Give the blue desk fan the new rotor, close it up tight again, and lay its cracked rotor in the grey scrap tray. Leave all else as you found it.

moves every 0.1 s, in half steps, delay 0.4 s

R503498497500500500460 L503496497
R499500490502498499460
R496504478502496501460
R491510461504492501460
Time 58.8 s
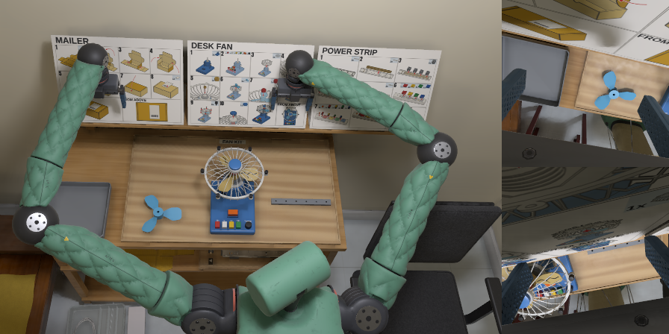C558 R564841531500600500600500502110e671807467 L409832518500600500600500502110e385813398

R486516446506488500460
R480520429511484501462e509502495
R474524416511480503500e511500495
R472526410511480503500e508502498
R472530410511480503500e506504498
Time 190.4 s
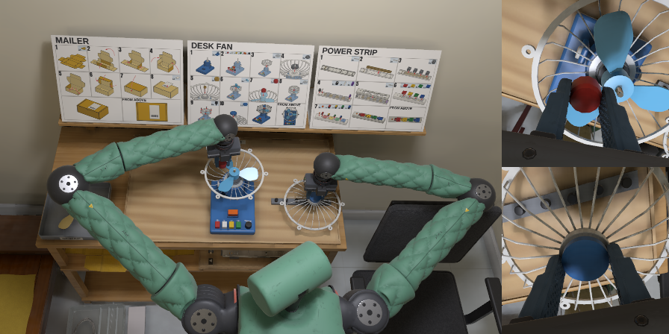C558 R594902478500600500600500501043e717847453 L509878494500600500598500518028e400816431

L501512498
hold
L499498498
hold
hold
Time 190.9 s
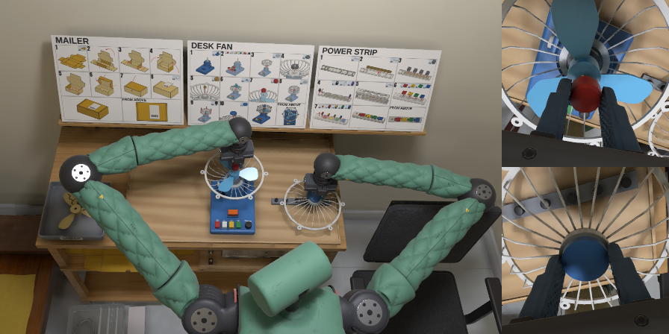C558 R594902478500600500600500501043e717847453 L519881494500600500598500518028e406814438

hold
L499498496
L497498497
hold
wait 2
L501506498
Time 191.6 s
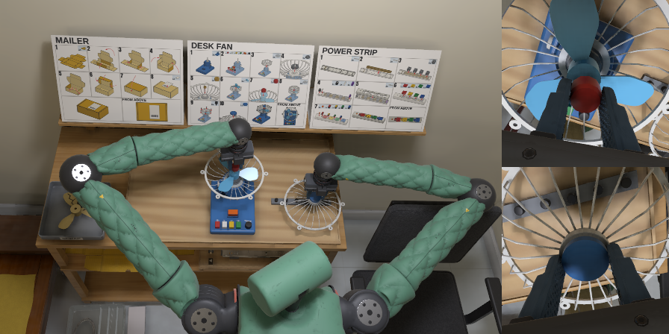C558 R594902478500600500600500501043e717847453 L519882493500600500598500518028e406814438

L501516498
L499518498
L499514498
L499508496
hold
hold
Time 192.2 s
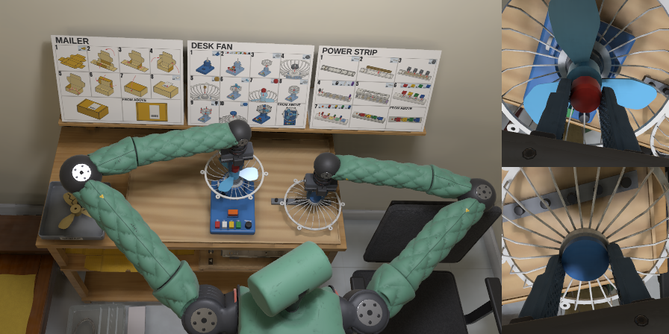C558 R594902478500600500600500501043e717847453 L519884493500600500598500518028e406815438

L499498498500544500500e502516514
L501498498500590500500
L501500498500610500500e496536522
L501500498500612500500
L501498498500612500500e498536521
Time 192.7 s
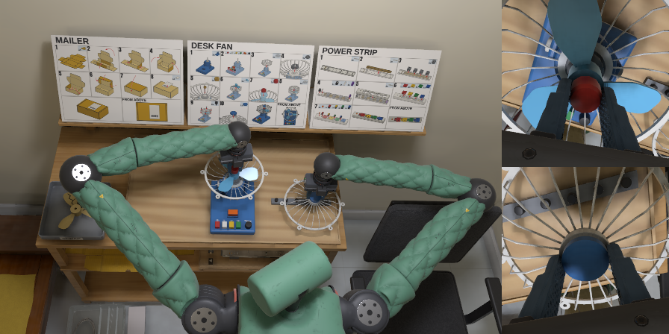C558 R594902478500600500600500501043e717847453 L518886493500600500599500515028e405816438

L499498498500610500500
L499498498502612499500e499534519
L501498498502612499500
L501498498500612500500e501532518
L501498498500612500500
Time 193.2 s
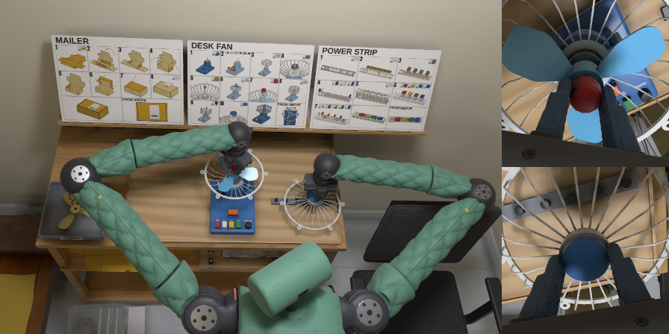C558 R594902478500600500600500501043e717847453 L518886493500600500566500425028e403824442

L501498498500612500500e501530516
L499498498500610500500
L499500498500610500500e501530516
L499498498500610500500
L501500498500610500500e502530516
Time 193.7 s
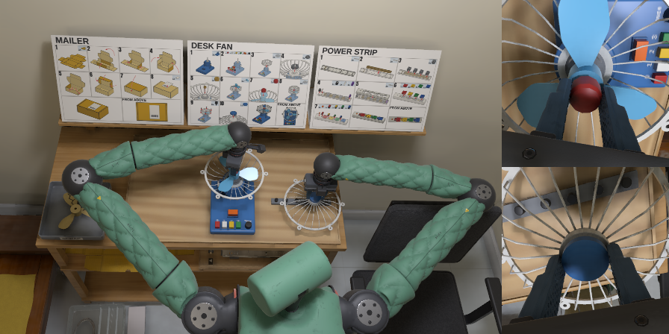C558 R594902478500600500600500501043e717847453 L518886493500600500469500405028e402832445

L501500498500610500500
L501498498500612500500e502528514
L501498498500610500500
L501498498500610500500e504530515
L499498498500604500500
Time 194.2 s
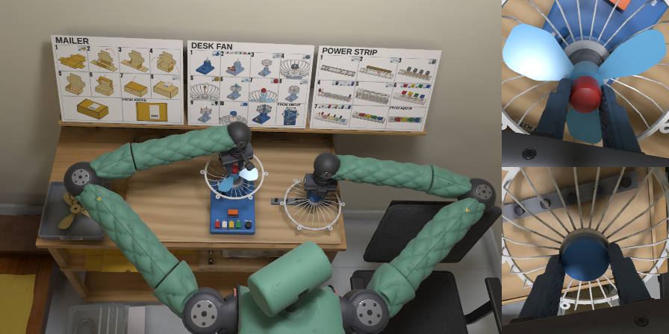C558 R594902478500600500600500501043e717847453 L518886493500600500406500467028e401839447

L501498498500564500500e503516510
hold
L501498498500504500500
hold
hold
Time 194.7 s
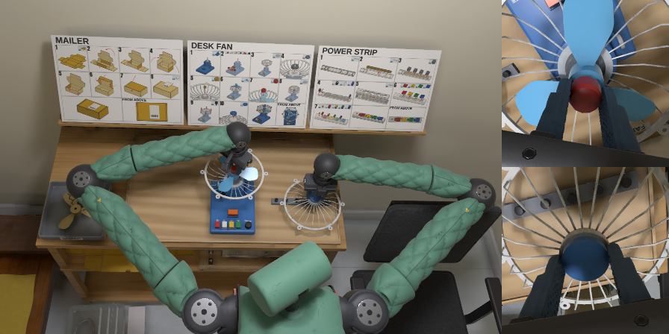C558 R594902478500600500600500501043e717847453 L518886493500600500422500563028e401846450

L501498498500500500510
hold
hold
L499498498
L499498498500492500500
L499498498500456500500
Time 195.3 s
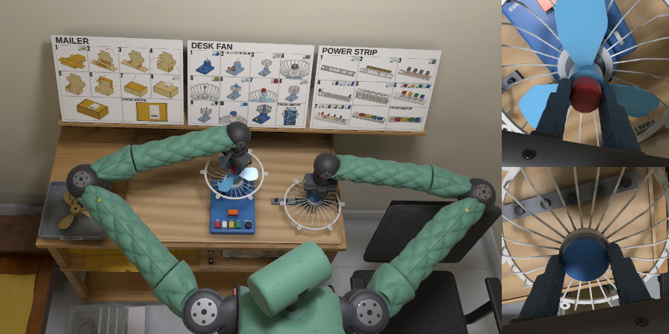C558 R594902478500600500600500501043e717847453 L518886493500600500429500571032e401846450

L499498498500418500500e504486499
L499496498500398500500
L499494498500396500500e506482498
L499496498500396500500
L499498498502394499500e505478496
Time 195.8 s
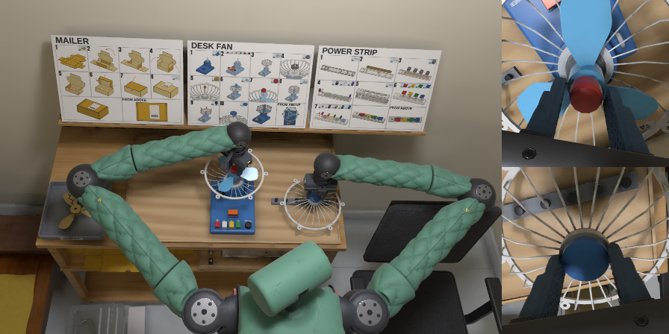C558 R594902478500600500600500501043e717847453 L518886493500600500425500567038e401845450

L501498498500396500500
L501496496500396500500e508478498
L499498498500396500500
L499496498500396500500e507478496
L499496498500394500500
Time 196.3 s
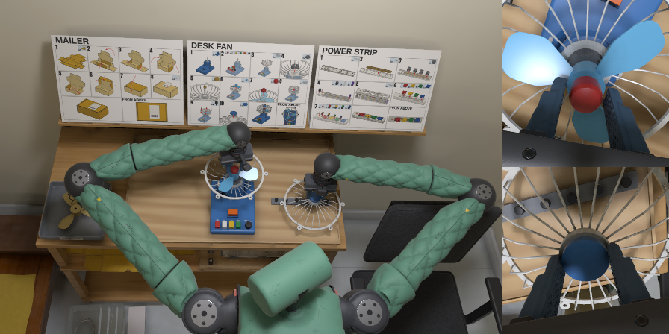C558 R594902478500600500600500501043e717847453 L518886494500600500405500470038e401839447

L499496498500396500500e510476497
L499498498500394500500
L499496498500398500500e510476497
L499498498500396500500
L499496498500396500500e509474495
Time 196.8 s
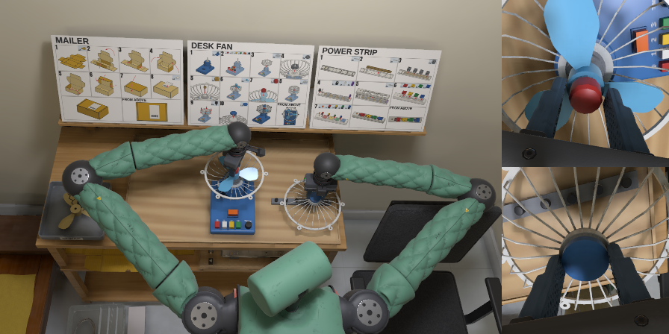C558 R594902478500600500600500501043e717847453 L518886493500600500471500404038e402833445

L501498496500396500500
L501496496500396500500e512474497
L499498498500396500500
L499496498500396500500e513472496
L499498498500398500500
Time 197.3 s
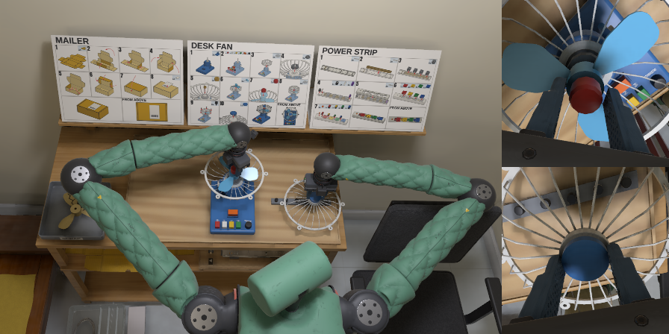C558 R594902478500600500600500501043e717847453 L518886494500600500563500422038e403825442

L499496498502398499500e515470494
L499498498500394500500
L501496498500396500500e519468494
L499498498500396500500
L499496498502396499500e523464491
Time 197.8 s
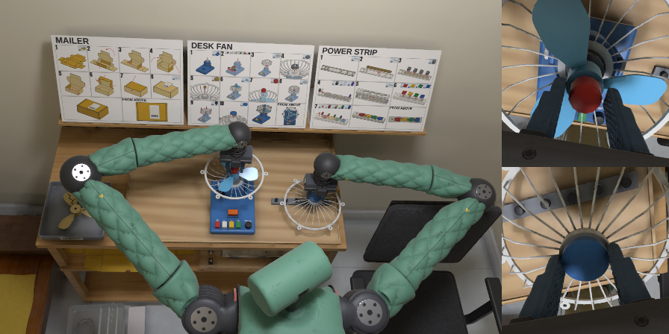C558 R594902478500600500600500501043e717847453 L518886493500600500600500508038e405817439

L499496498500396500500
L501496498500404500500
L499498498500438500500e516478499
L499498498502478499500
hold
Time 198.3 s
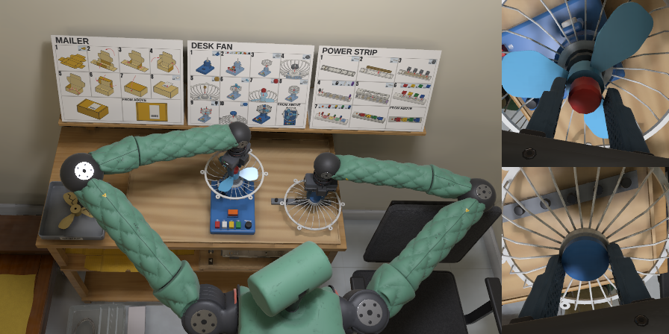C558 R594902478500600500600500501043e717847453 L518886494500600500549500587038e409807435

L499496496500500500500
hold
hold
L498496499
L498496499500500500462
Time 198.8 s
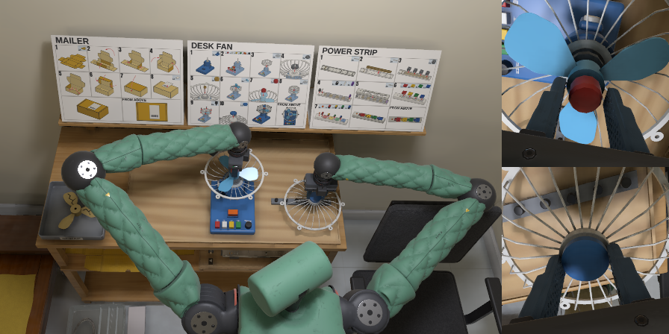C558 R594902478500600500600500501043e717847453 L519886493500600500505500600038e411802433

hold
hold
hold
L499498498500508500500
L499498498500544500500
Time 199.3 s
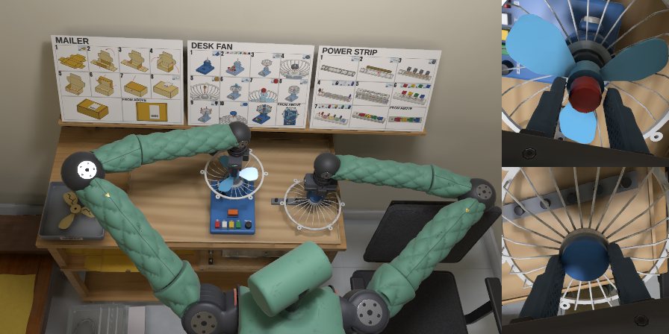C558 R594902478500600500600500501043e717847453 L518886493500600500504500600038e411802433

L499498498500582500500e490538524
L499498498500602500500
L499498498500606500500e491542526
L499498498500604500500
L499498498500602500500e492538523
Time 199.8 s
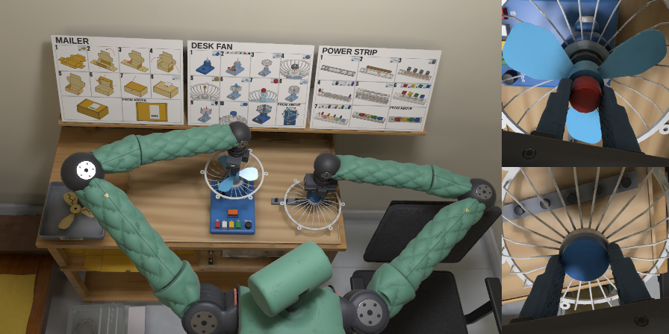C558 R594902478500600500600500501043e717847453 L518886493500600500526500597028e410804433

L499498498500604500500
L499498498500604500500e494536523
L499498498500604500500
L499498498500604500500e497532520
L499498498500604500500
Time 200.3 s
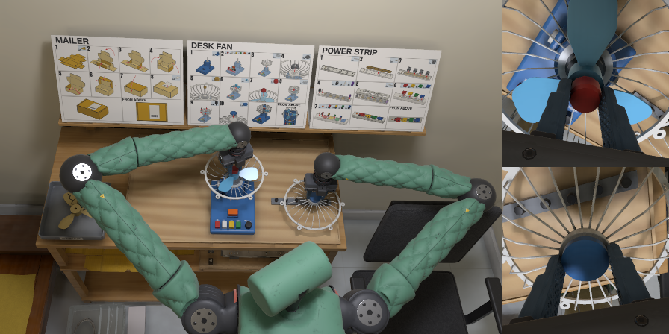C558 R594902478500600500600500501043e717847453 L518886493500600500594500534028e406814437

L499498496500606500500
L498498499500604500500e499532519
L498498499500604500500
L498498499500606500500e501530516
L498498499500604500500
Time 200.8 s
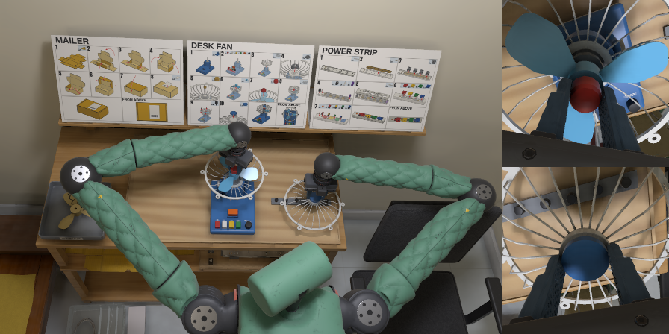C558 R594902478500600500600500501043e717847453 L518886493500600500581500441028e404822441

L498498499500604500500e501530516
L498498499500604500500
L498498499500606500500e501530516
L498498499500602500500
L498498499501602502500e502526516
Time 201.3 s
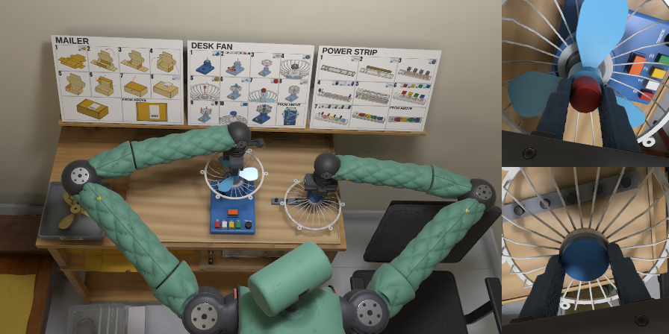C558 R594902478500600500600500501043e717847453 L518886493500600500497500400028e402830444

L498498499501606502500
L498498499500606500500e504526513
L498498499500606500500
L498498499501604502500e504524513
L498498499500606500500
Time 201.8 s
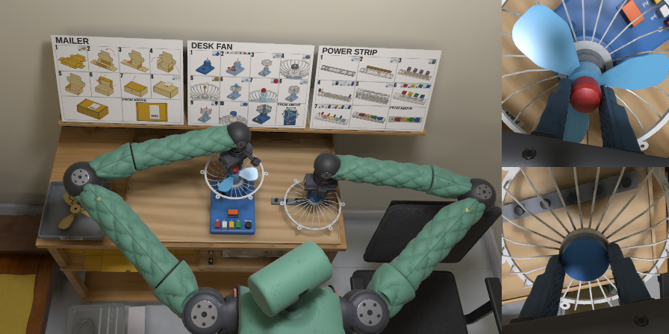C558 R594902478500600500600500501043e717847453 L518886493500600500416500446028e401837447

L499498498500604500500e504524513
L499498498501598502500
L499498498500562500500
hold
hold
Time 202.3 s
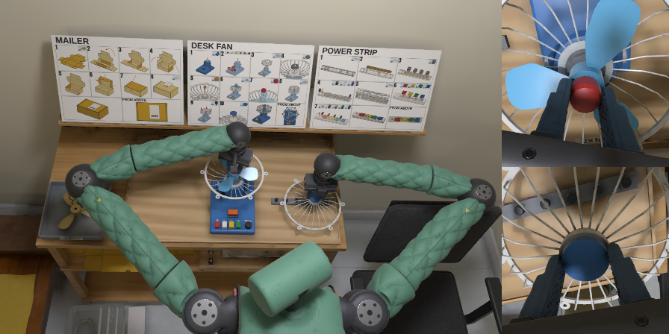C558 R594902478500600500600500501043e717847453 L518886493500600500405500531028e401844449

hold
L499498498500500500510
hold
hold
hold
L499496498501476502500
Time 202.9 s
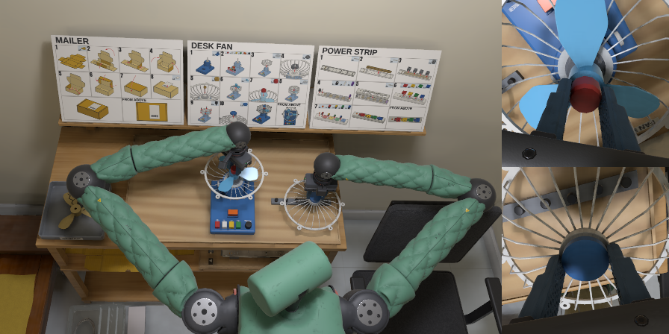C558 R594902478500600500600500501043e717847453 L518886493500600500429500571028e401846450

L499496498501436502500e504486501
L499496498500406500500
L501496496502396499500e503482497
L501498498502394499500e505478496
L499498498500396500500
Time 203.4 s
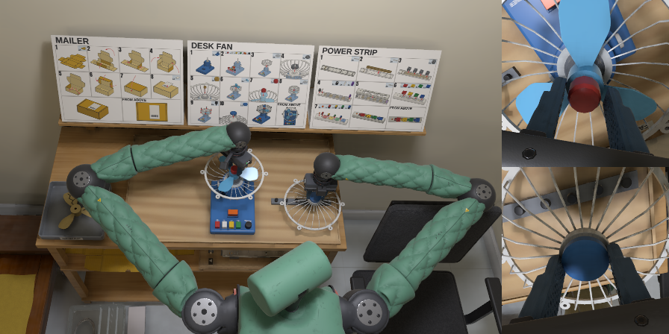C558 R594902478500600500600500501043e717847453 L518886494499600500421500561038e401846450

L499498498500394500500e505478496
L499496498500396500500
L499496498500394500500e505478496
L499498498500396500500
L499496498502396499500e505480496
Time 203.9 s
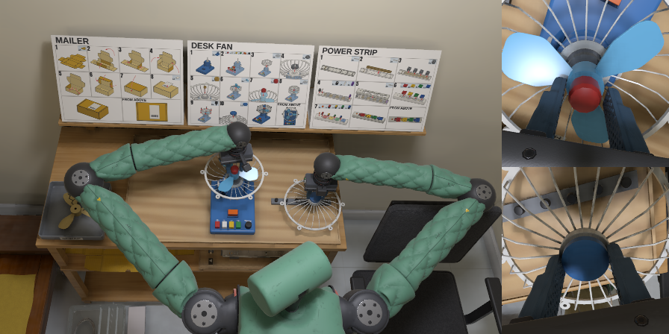C558 R594902478500600500600500501043e717847453 L518886493500600500404500471038e401840448

L499496498502396499500
L501496498500394500500e508476498
L501498498500396500500
L499496498500398500500e510476497
L499498498500396500500
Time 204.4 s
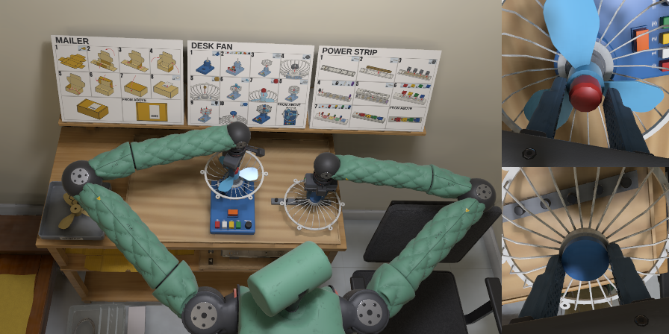C558 R594902478500600500600500501043e717847453 L518886494500600500471500404038e402833445

L499496498500396500500e509476495
L499498498500396500500
L501496496500398500500e511474495
L501496496500398500500
L499496498502396499500e513472494
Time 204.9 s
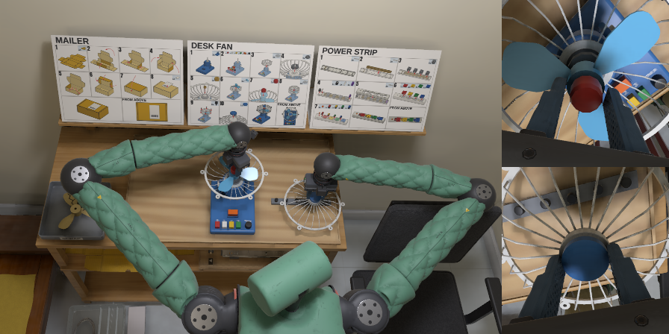C558 R594902478500600500600500501043e717847453 L518886493500600500563500423038e403826443

L499498498502394499500
L499498498500396500500e515470496
L499498498500396500500
L499496498502394499500e517466493
L499496498502394499500
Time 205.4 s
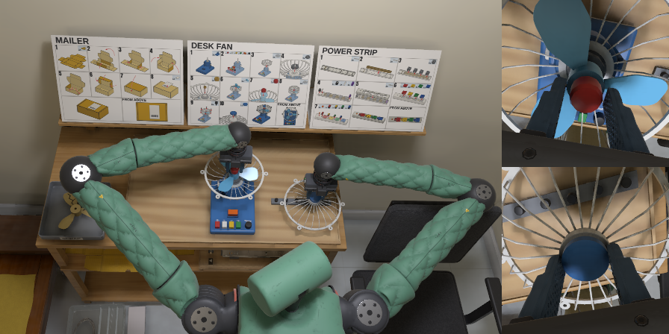C558 R594902478500600500600500501043e717847453 L518886493500600500600500499038e405818439

L501496498500396500500e521466494
L499498498500396500500
L499496498502420499500e519472494
L499496498500462500500
hold
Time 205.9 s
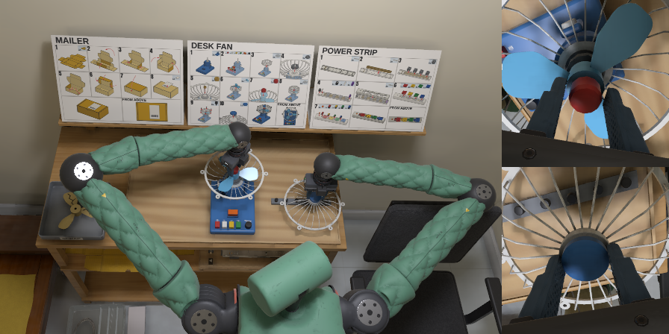C558 R594902478500600500600500501043e717847453 L518886493500600500549500587038e408809436

hold
hold
L499498496
L499498496502500499462
hold
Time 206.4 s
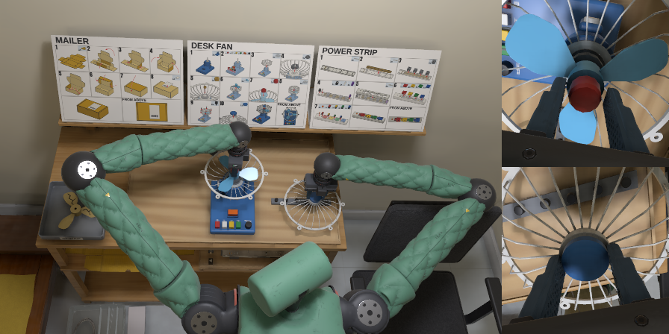C558 R594902478500600500600500501043e717847453 L518886494499600500504500600038e411802433

hold
hold
L499498498500522500500
L499498498500564500500e493530521
L499498498500594500500
L499498498500604500500e491542526
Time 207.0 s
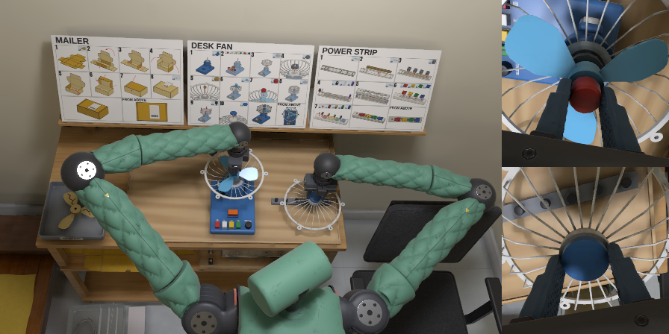C558 R594902478500600500600500501043e717847453 L518886493500600500505500600028e411803433

L499498498498606501500
L499498498498606501500e493540525
L499498496498606501500
L499498496498606501500e495536524
L499498496498604501500
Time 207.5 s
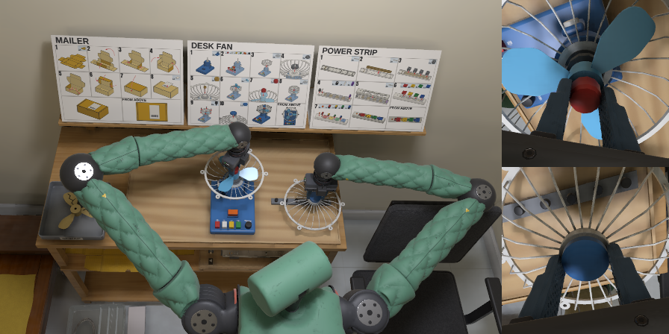C558 R594902478500600500600500501043e717847453 L518886494500600501560500580028e408809436

L499498496501604502500e498534521
L499498496501606502500
L499498496501606502500e500532521
L497498497501604502500
L497498497501604502500e501530518
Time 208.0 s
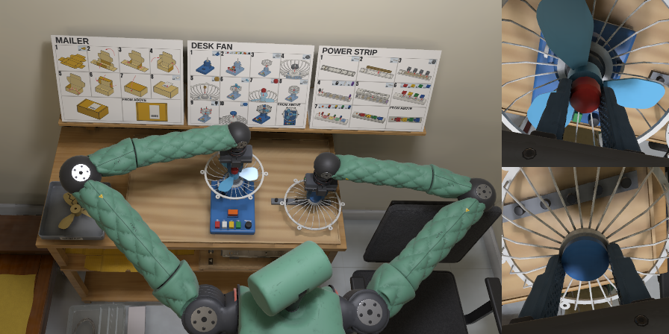C558 R594902478500600500600500501043e717847453 L518886494500600500600500495028e404819440

L497498497501606502500
L497498497501604502500e503528518
L497498497501604502500
L498498499501604502500e501526516
L498498499501606502500
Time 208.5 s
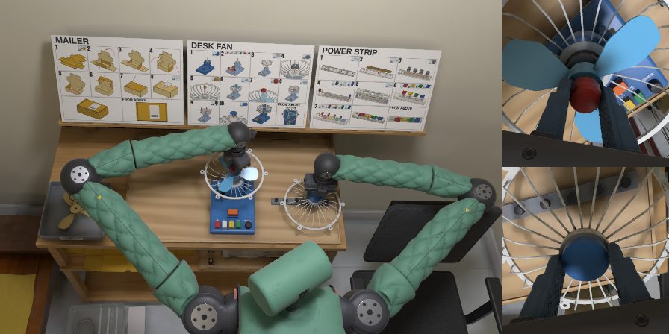C558 R594902478500600500600500501043e717847453 L518886494500600500552500414028e403827443

L498498499500604500500e502528516
L498498499500606500500
L498498499502604499500e504526513
L498498499502604499500
L498498499500604500500e502526514
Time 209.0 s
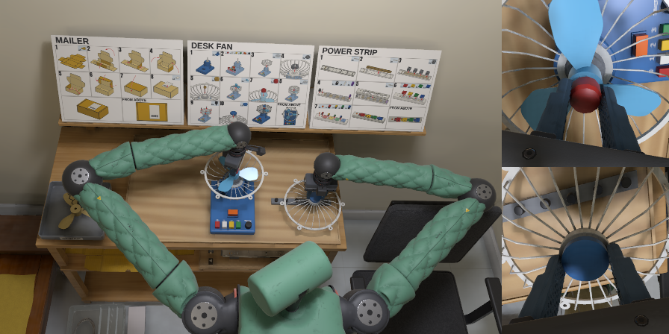C558 R594902478500600500600500501043e717847453 L518887493500600500459500409028e402834446

L498498499500606500500
L499498498500604500500e504524513
L500498500500604500500
L500498500500604500500e502530514
L499498498500582500500
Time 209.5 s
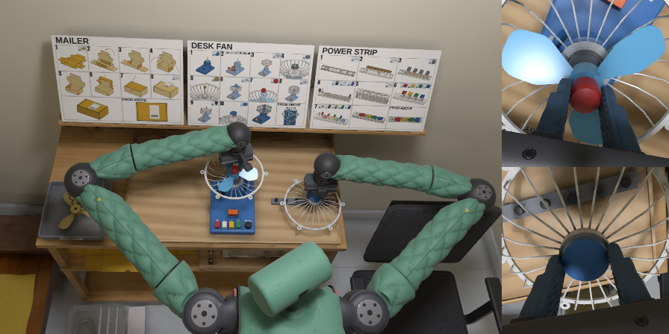C558 R594902478500600500600500501043e717847453 L518887493500600500401500483028e401840448

L499498498500540500500
hold
hold
L499498498500500500510
hold
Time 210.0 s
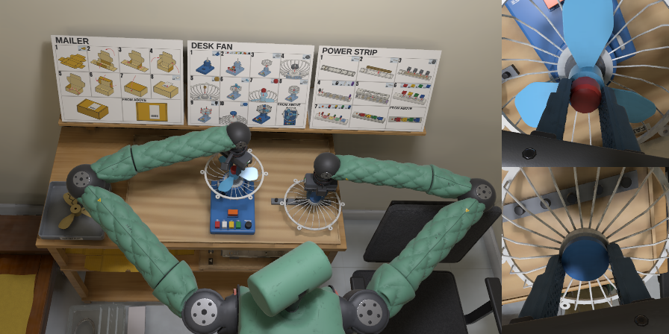C558 R594902478500600500600500501043e717847453 L518887493500600500426500567028e401846450

hold
hold
L499496498500492500500
L501496498502456499500e502490499
L501496498502418499500
